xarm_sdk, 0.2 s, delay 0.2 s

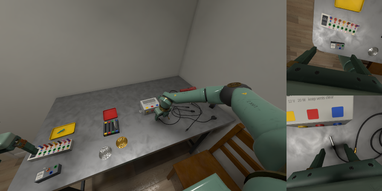R 514 -291 33, 15 2 -99, 16 -99 0, 60. L 425 406 189, 0 0 -100, 0 -100 0, 110. Base. Head -19 40. Camera 135 -28 617, 72 -25 -64, -32 -95 0
right.set_servo_cartesian([513.8, -291.1, 32.7, 180.0, -8.7, 9.2])
right.set_gripper_position(464)
left.set_servo_cartesian([425.1, 405.9, 189.5, 180.0, 0.1, 0.1])
left.set_gripper_position(850)
base.move(0.0, 0.0, 0.0)
head.move(-18.9, 40.0)

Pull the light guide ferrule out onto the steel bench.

right.set_servo_cartesian([497.1, -289.7, 101.6, 180.0, -8.7, 9.2])
left.set_servo_cartesian([425.0, 406.0, 189.5, 180.0, 0.1, 0.1])
base.move(0.2, -0.1, 0.0)
